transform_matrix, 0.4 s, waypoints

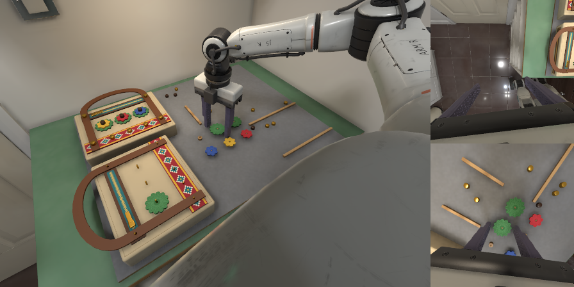R 486 -377 28, 0 0 -100, -97 -24 0, 66. L 380 300 247, 0 0 -100, 0 -100 0, 128. Base. Head -41 48. Camera 129 -52 489, 50 -44 -75, -66 -75 0
right matrix: 0.237 -0.971 -0.001 0.486 -0.971 -0.237 -0.001 -0.377 0.000 0.001 -1.000 0.028; gripper: 0.066
left matrix: 1.000 0.000 0.000 0.380 0.000 -1.000 0.000 0.300 0.000 0.000 -1.000 0.247; gripper: 0.128
base: 0.000 0.000 0.000
head: -0.724 0.842

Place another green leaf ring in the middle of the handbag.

right gripper: 0.036
left matrix: 1.000 0.000 0.000 0.381 0.000 -1.000 0.000 0.300 0.000 0.000 -1.000 0.247
head: -0.722 0.841
